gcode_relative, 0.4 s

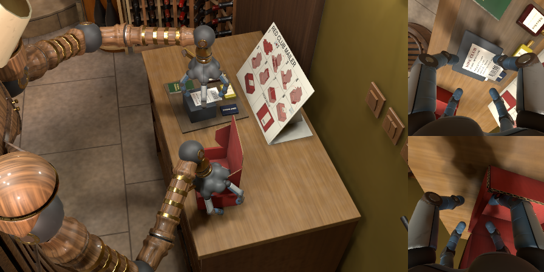R 645 -50 847, 36 -17 -92, 67 73 13, 80, tips 0 -50 178, 50 0 179, 0 50 179, -52 0 179. L 744 385 934, 0 0 -100, 39 92 0, 111, tips 0 65 179, 65 0 179, 0 -65 179, -65 0 179. Base. Camera 224 -901 2329, 24 59 -77, 93 -38 0

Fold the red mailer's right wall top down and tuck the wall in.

T1 G91 G1 X-15.1 Y1.0 Z45.6 A1.6 B0.1 C0.5 S79.2
T1 M100 (ring) -0.9 0.0 1.1
T2 G91 G1 X0.0 Y0.0 Z0.0 A0.0 B0.0 C0.0 S110.9
